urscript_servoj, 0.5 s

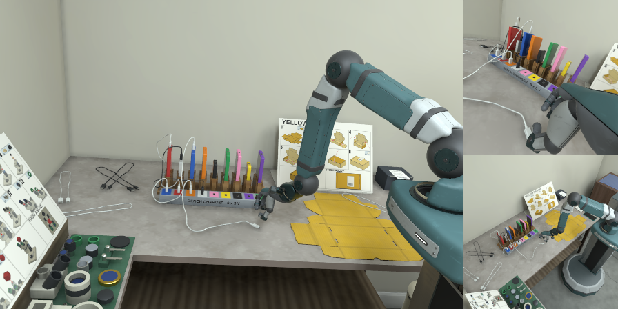R joints 54 62 115 -43 33, 394 -407 42, 39 2 -92, 18 -98 6, 16, tips 17 25 107, 17 69 107, 6 43 74. Torso joints 767. Base. Camera 616 741 707, -9 -93 -37, -99 6 10
servoj([0.9421, 1.0877, 2.0033, -0.7456, 0.5718])
rq_move(212)
set_thumb([0.017, 0.025, 0.107])
set_index([0.017, 0.069, 0.107])
set_middle([0.006, 0.043, 0.074])
set_torso([0.767])
set_base([0.000, 0.000, 0.0000])

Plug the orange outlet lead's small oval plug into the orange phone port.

servoj([0.9226, 1.2551, 1.9648, -0.9615, 0.8095])
rq_move(213)
